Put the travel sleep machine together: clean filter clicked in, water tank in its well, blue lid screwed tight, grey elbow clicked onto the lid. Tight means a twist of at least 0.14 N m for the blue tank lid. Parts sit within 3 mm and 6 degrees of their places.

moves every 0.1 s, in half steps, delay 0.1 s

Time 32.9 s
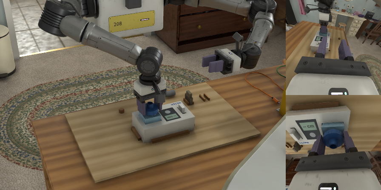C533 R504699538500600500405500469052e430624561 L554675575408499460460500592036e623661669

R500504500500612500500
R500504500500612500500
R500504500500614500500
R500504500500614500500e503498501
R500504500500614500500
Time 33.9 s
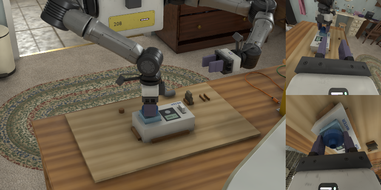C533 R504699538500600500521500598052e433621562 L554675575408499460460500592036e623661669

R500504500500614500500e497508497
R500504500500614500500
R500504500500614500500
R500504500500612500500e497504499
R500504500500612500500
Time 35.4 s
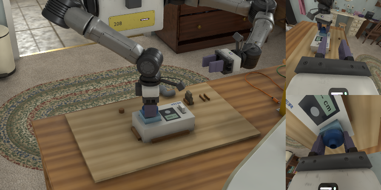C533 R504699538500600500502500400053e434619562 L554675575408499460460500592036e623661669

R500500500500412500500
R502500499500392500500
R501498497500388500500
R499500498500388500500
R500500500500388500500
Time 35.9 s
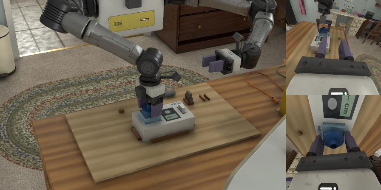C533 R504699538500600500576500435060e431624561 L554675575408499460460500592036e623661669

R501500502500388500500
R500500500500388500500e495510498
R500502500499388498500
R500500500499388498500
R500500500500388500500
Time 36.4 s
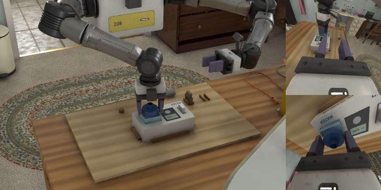C533 R504699538500600500594500534060e429629560 L554675575408499460460500592036e623661669

R500500500498388501500
R500500500500388500500e497508499
R500500500500388500500
R500500500500388500500
R500500500500388500500
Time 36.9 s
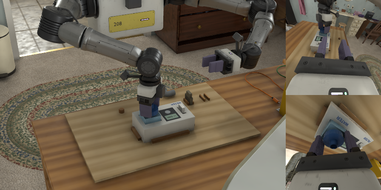C533 R504699538500600500517500599060e428632559 L554675575408499460460500592036e623661669

R500500500500388500500
R500500500500388500500e497506499
R500500500500388500500
R500500500500388500500
R498502501500388500500
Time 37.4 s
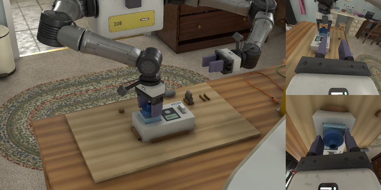C533 R504699538500600500423500564060e427635558 L554675575408499460460500592036e623661669

R500500500500388500500
R500500500500388500500e500502500
R500500500500388500500
R500500500500388500500
R500502500500388500500
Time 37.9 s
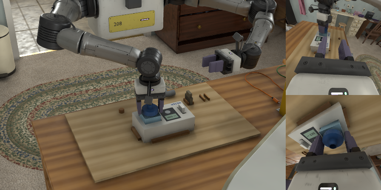C533 R504699538500600500406500465060e426637558 L554675575408499460460500592036e623661669

R500500500500388500500
R500500500500396500489
R500500500500434500500e500500500
hold
hold
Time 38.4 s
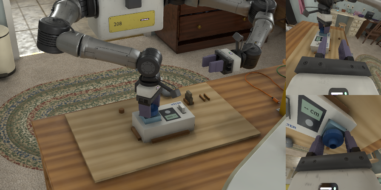C533 R504699538500600500461500408056e426639558 L554675575408499460460500592036e623661669

R500500500500500500500
hold
R500500500500500500495
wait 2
R500502500500546500500
R500502500500592500500
R500502500500610500500
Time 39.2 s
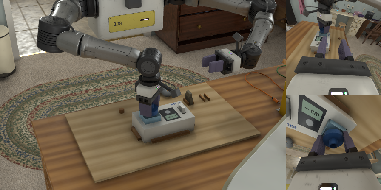C533 R504699538500600500441500419053e426638558 L554675575408499460460500592036e623661669

R500502500500612500500e503488501
R499502498500612500500
R499502498500612500500
R497502499500612500500
R497502499500612500500e503490501
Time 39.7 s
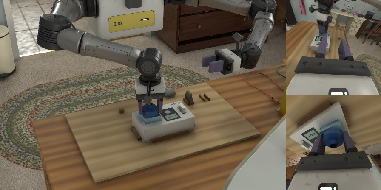C533 R504699538500600500400500510053e426636558 L554675575408499460460500592036e623661669

R497502499500612500500
R499502498500612500500
R499502498500612500500
R497500499500612500500e501488502
R497500499500612500500
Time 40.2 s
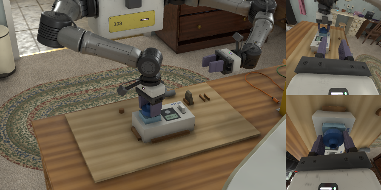C533 R504700538500600500459500591053e427634559 L554675575408499460460500592036e623661669

R497502499500610500500
R498502501500610500500e505484502
R498502501500612500500
R498502501500612500500
R498502501501612502500
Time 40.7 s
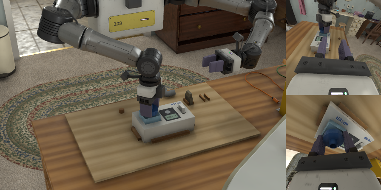C533 R504700538500600500558500582053e428630559 L554675575408499460460500592036e623661669

R500502500501612502500
R500502500500612500500e508484504
R498500501500612500500
R501500502500610500500
R501500502500610500500e508480505
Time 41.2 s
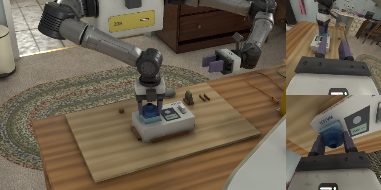C533 R504700538500600500600500491053e430627560 L554675575408499460460500592036e623661669

R501500502500612500500
R500500500500612500500
R500500500500612500500
R500500500500612500500
R500500500500604500510
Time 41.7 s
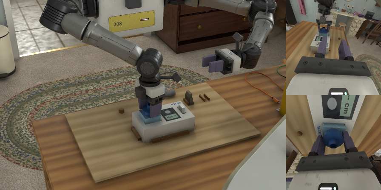C533 R504700538500600500542500409053e432622561 L554675575408499460460500592036e623661669

R500500500500564500508
R500500500500524500500
hold
hold
hold
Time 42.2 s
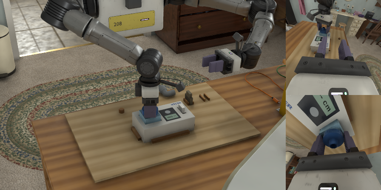C533 R504700538500600500504500400061e433621562 L554675575408499460460500592036e623661669

R500500500500492500500
R500500500500452500500e499504498
R500500500500408500500
R500500500500388500500
R500502500500384500500
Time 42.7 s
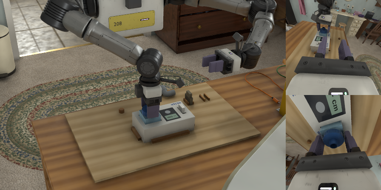C533 R504700538500600500548500412061e432623561 L554675575408499460460500592036e623661669

R500500500500384500500
R500500500500384500500
R500500500500384500500e495510498
R500502500500384500500
R500500500500384500500
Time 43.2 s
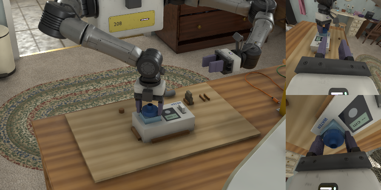C533 R504700538500600500600500501061e430628560 L554675575408499460460500592036e623661669

R500500500500392500489
R500500500500432500500
R500500500500476500500
hold
hold
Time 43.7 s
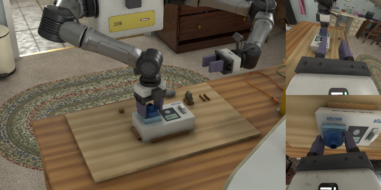C533 R504700538500600500580500560053e429630559 L554675575408499460460500592036e623661669

hold
R500500500500500500495
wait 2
R500500500500528500500
R500500500500556500500
R500500500500568500500
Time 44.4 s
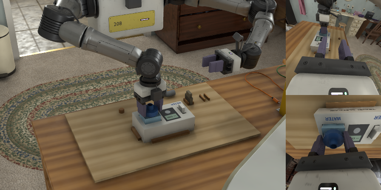C533 R504700538500600500591500542053e429630559 L554675575408499460460500592036e623661669

R498500501500568500500e503486503
R498500501500568500500
R499500498498568501500
R500500500498568501500
R499500498500564500500
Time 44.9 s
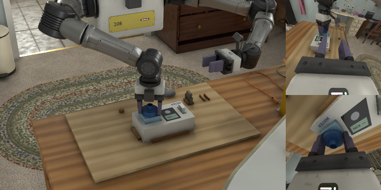C533 R504700538500600500598500480053e430627560 L554675575408499460460500592036e623661669

R499500498500550500500
R497500499500538500500
R497500499500530500500
R497500499500528500500
R497500499501530502500
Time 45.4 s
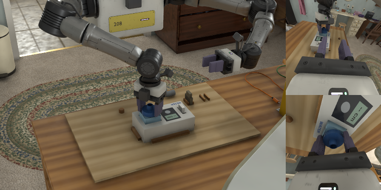C533 R504700538501600500585500447053e430626560 L554675575408499460460500592036e623661669

R497500499501530502500
R498500501500528500500e505488502
R498500501500528500500
R498500501500530500500
R498500501500530500500
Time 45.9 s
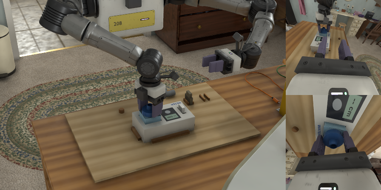C533 R504700538500600500568500427053e431624561 L554675575408499460460500592036e623661669

R499500498500530500500
R500500500500496500500
hold
hold
hold
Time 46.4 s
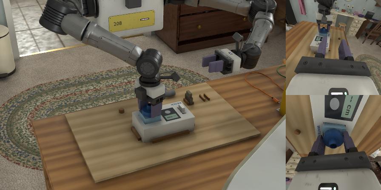C533 R504700538500600500566500425053e431624561 L554675575408499460460500592036e623661669

hold
R501500502500498500510
hold
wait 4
R499498498 L500500500500498500522
R497490499 L498502501506494504500
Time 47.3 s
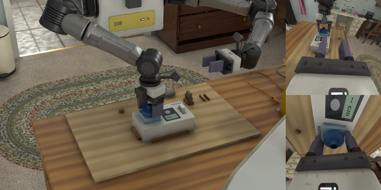C533 R504700538500600500566500425063e431624561 L554675575408499460460500592036e623661669

R494480500 L496504499512486509500
R480470499 L491506499523474515500
R462460495 L485510501535464519500
R438454493 L479518506546456521500
R418452492 L471526508556452520500
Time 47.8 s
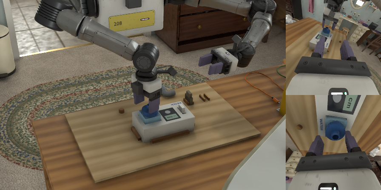C533 R498693537501600500566499425063e422619562 L551677575420499440442476578055e625664676

R400458490 L464534513566454516500
R389466487 L459540517571456512500e497484480
R384476487 L456542518572460505500e496470459
R387480488 L453548524576466498500e487456435
R400484490e410522527 L453550528579472490500e478442416
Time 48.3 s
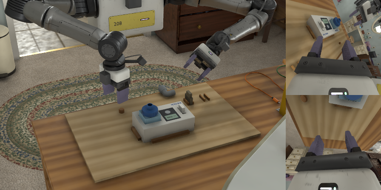C533 R470683535501600500566499425063e395616569 L541687579448537423425437520058e623659668

R418488492 L453552530582478485500
R440494492 L456550531580484479500
R462494495 L460548532580490475500
R482496498 L467544531578496469500
L471540530573500467500
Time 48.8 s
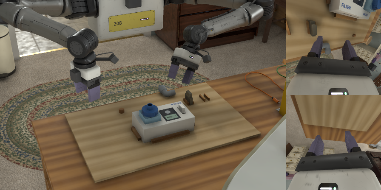C533 R452681533501600500566500425063e382620573 L529701588471589465416459464058e610643641

R500500500 L475534526564502470500
L482530521551504475500
L488524515534504481500
L493516509519504489500
L498508505509502495500
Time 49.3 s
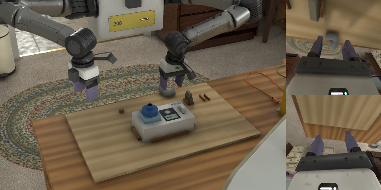C533 R452680533500600500566500425063e382620573 L524709593494599510410499456058e596641626

hold
hold
L500500500500500500500
hold
L500508500
L500518500
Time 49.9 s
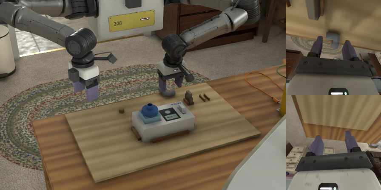C533 R452680533500600500566500425063e382620573 L524710594495599513410501457058e595642626

L500528500
L500534500501498502500
L501534502
L501530502
L499522503
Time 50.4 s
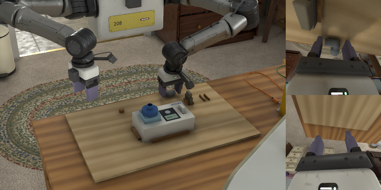C533 R452681533500600500566500425063e382620573 L524718594494599513410501456058e595647625

L498512501
hold
hold
L500500500500500500460
L500500500500500500460
L500500500500500500460
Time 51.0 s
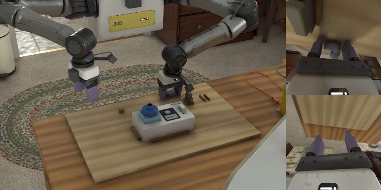C533 R452681533500600500566500425063e382620573 L524720594494599513410501456055e595648625

L500500500500500500460
L500500500500500500460
L500500500500500500490
L500500500500500500490
L500500500500500500490
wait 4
L499490498497502499500e499486498
L500478494493502498500e500476500
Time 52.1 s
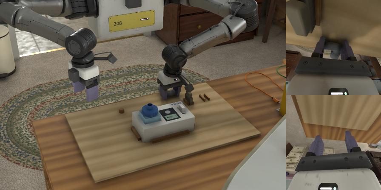C533 R452680533500600500566500425063e382620573 L524719594495599512410501457046e594648625

L498462484482504496500
L494450472468508495500
L490432455452512492500
L486422439441516490500
L482418421432518489500
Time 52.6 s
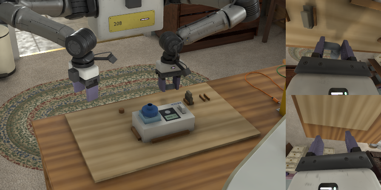C533 R452680533500600500566500425063e382620573 L522704584500597478406493466046e594636625

L478420410428518488500
L472422401426518489500
L471426398424520490500
L469434397423520488500
L469444398423518488500
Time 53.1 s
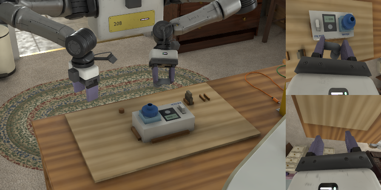C533 R452681533500600500566500425063e382620573 L514684558500561420401488491046e588631622

L472460406425518487500
L476476417428518488500
L479492435442516492500e478558480
L483506453455512493500
L488514468471508496500
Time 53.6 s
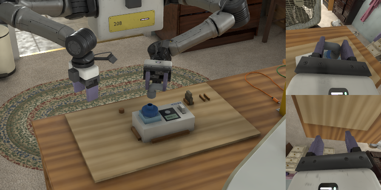C533 R452680533500600500566500425063e382620573 L508677538489507401401498511046e581644616

L495518481484504497500
L499510492
hold
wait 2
L500504500498500501500
L500506500497500499500
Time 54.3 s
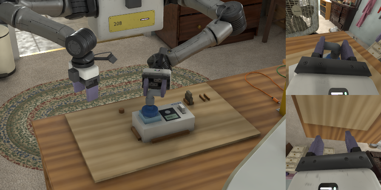C533 R452680533500600500566500425063e382620573 L507680536487500401401500513046e580648615

L500506500
L500506500
L500510500
L500512500
L500510500
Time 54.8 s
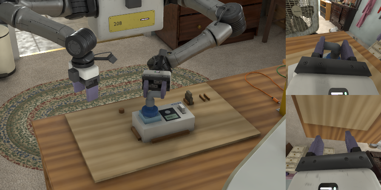C533 R452681533500600500566500425063e382620573 L507682536487499401401500513046e580650615

L500510500
L500510500
L500510500
L500510500
L500508500
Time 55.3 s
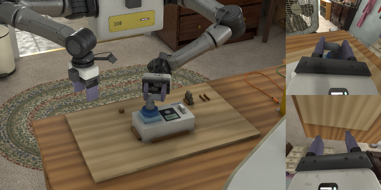C533 R452681533500600500566500425063e382620573 L507685536487499401401500513046e580652615

hold
L501504502500500500500
hold
hold
L500506500
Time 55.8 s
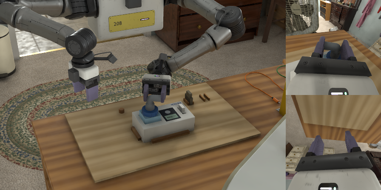C533 R452680533500600500566500425063e382620573 L507685536487498401401500513046e580653615

L501512502
L501518504
L502522506
L502528506
L501534508
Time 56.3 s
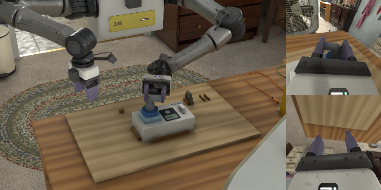C533 R452680532500600500566500425063e382620573 L507685536487496401401499513046e580654615

R499502503 L501536508
hold
hold
hold
L502526506506500498500
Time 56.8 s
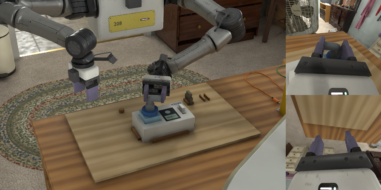C533 R452680532500600500566500425063e382620573 L507685536487495401401499513046e580655615

L501520504504500499500
L501512502502498499500
L503506501500498500510
L503504501500500500509
hold
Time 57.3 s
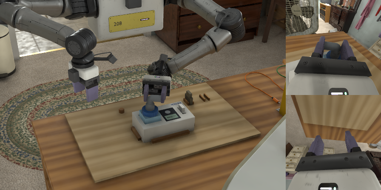C533 R452681533500600500566500425063e382620573 L507685536487495401401499513046e580655615

hold
hold
hold
L500500500
L501500508
L501498519
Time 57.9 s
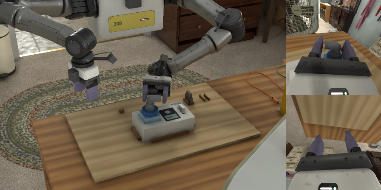C533 R452680533500600500566500425063e382620573 L507686536487495401401499513055e580655616

L504490535
L506482547
L507476553e524476513
L507472553e519478512
L504474541e517484511
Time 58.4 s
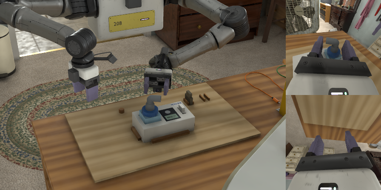C533 R452681533500600500566500425063e382620573 L509681548487495401401499513055e586651619

L504480528e514486508
L501490515e505490502
Re500498500 Le503498501
hold
hold
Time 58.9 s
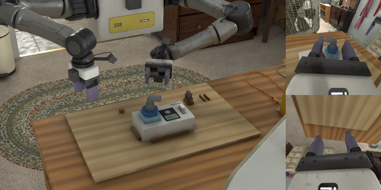C533 R452680533500600500566500425063e382620573 L509678553487495401401499513055e588649620

hold
hold
hold
hold
hold
